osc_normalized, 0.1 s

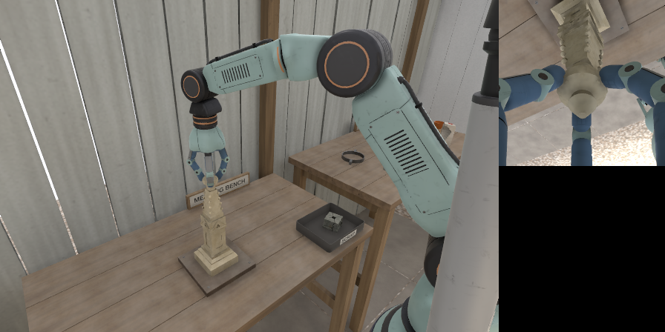R 527 172 319, -1 0 -100, -86 -52 1, 33, tips 0 -24 146, 21 13 145, -22 13 146. Base. Camera -88 518 720, 70 -55 -46, -62 -79 0

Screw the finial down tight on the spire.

[0.000, 0.000, 0.000, 0.000, 0.000, 0.000, 0.74, 0.000, -0.075, 0.044, 0.094, 0.050, 0.063, -0.088, 0.063, 0.063, 0.000, 0.000, 0.000]
